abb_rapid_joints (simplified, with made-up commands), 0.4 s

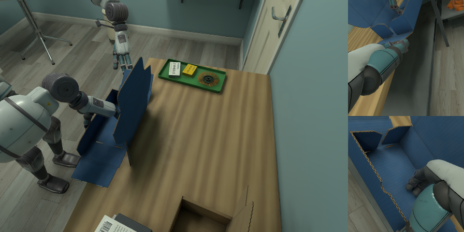R joints 66 38 -66 117 37 -80 41, 591 -44 834, -15 -12 -98, 88 43 -19, 99, tips 22 -2 153, 29 119 154, 6 117 154. L joints 71 80 -80 114 92 -33 -35, 525 353 820, 0 1 -100, -53 85 0, 35, tips 72 -128 92, 38 -177 120, 6 -189 126. Torso joints 495. Base. Camera 972 -471 1529, -14 61 -78, 97 23 0
T_ROB_R: MoveAbsJ [65.5,38.4,-66.1,116.5,37.0,-80.2,41.5], v10, fine, tool0;
T_ROB_R: g_MoveTo 99.5;
T_ROB_R: Set_thumb [21.5,-1.9,153.1];
T_ROB_R: Set_index [29.3,119.3,153.6];
T_ROB_R: Set_middle [5.8,116.6,154.3];
T_ROB_L: MoveAbsJ [71.1,80.2,-80.4,114.4,92.5,-32.9,-35.3], v10, fine, tool0;
T_ROB_L: g_MoveTo 34.6;
T_ROB_L: Set_thumb [72.4,-127.8,91.5];
T_ROB_L: Set_index [37.9,-176.6,120.2];
T_ROB_L: Set_middle [6.0,-189.0,126.0];
Set_torso [494.9];
Set_base [0.0,0.0,0.0];

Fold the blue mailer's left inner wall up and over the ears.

T_ROB_R: MoveAbsJ [65.9,37.8,-66.6,115.1,38.4,-81.6,40.8], v20, fine, tool0;
T_ROB_R: g_MoveTo 96.1;
T_ROB_R: Set_thumb [21.4,-0.2,153.5];
T_ROB_R: Set_index [30.0,114.0,154.6];
T_ROB_R: Set_middle [5.8,116.8,154.4];
T_ROB_L: MoveAbsJ [77.4,72.4,-74.4,108.2,105.4,-52.4,-54.5], v300, fine, tool0;
T_ROB_L: g_MoveTo 35.2;
T_ROB_L: Set_index [37.7,-177.5,119.2];
T_ROB_L: Set_middle [6.0,-189.2,125.8];
Set_base [0.2,-0.1,0.0];
